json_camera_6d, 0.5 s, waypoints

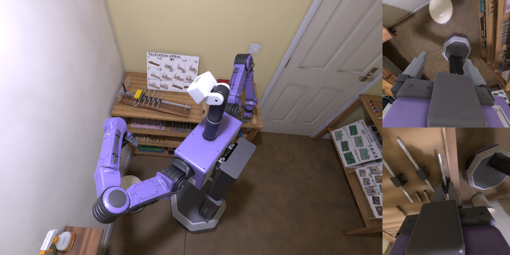R 407 -62 1516, -6 56 83, -7 83 -56, 15. L -337 112 998, -5 55 83, 59 -65 47, 94. Base. Camera 1233, 6 -55 -83
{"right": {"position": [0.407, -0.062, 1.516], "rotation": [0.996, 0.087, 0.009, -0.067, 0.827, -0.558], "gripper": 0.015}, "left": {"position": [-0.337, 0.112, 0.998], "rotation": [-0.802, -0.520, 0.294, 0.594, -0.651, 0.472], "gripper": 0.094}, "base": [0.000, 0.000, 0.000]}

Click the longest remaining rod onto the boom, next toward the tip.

{"right": {"position": [0.379, -0.116, 1.476], "rotation": [0.997, 0.079, 0.013, -0.059, 0.828, -0.558], "gripper": 0.000}, "left": {"position": [-0.336, 0.112, 0.998], "rotation": [-0.802, -0.521, 0.291, 0.594, -0.650, 0.474], "gripper": 0.094}, "base": [0.000, 0.000, 0.001]}
